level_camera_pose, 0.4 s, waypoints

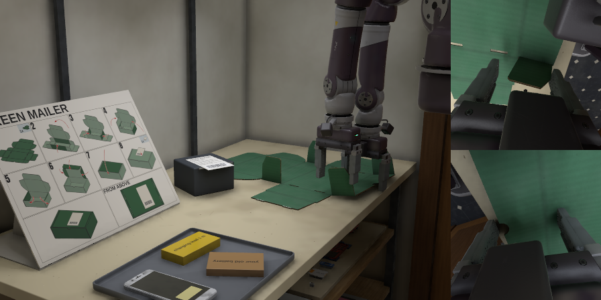R 362 441 1406, 0 100 0, -76 0 65, 94. L 273 398 1323, 1 100 -1, 77 -2 -64, 81. Base. Camera 455, 0 24 97, 100 0 0
R591610601500600500424500565094 L568600581501600499577498436081 B500500500

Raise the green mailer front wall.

R592612601504600497424505564094 L565596584500600500577500436080
